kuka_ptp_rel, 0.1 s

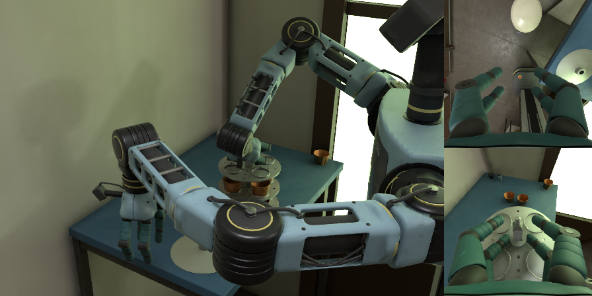R joints 121 28 -138 112 91 -105 -106, 412 -314 182, -6 -82 -57, -100 7 0, 42, tips 19 -29 131, 19 29 131, -19 21 132, -19 -20 132. L joints 93 30 -86 77 -89 96 -43, 553 149 202, 0 0 -100, 0 -100 0, 49, tips 19 33 131, 19 -32 131, -19 -32 131, -19 32 131. Torso joints 691. Base. Camera 247 927 825, 17 -88 -45, -98 -19 0

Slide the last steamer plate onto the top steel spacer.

R: PTP_REL {A1 -0.03, A2 0.01, A3 -0.01, A4 -0.05, A5 -0.04, A6 0.01, A7 -0.04}
R: GRIP(42.0)
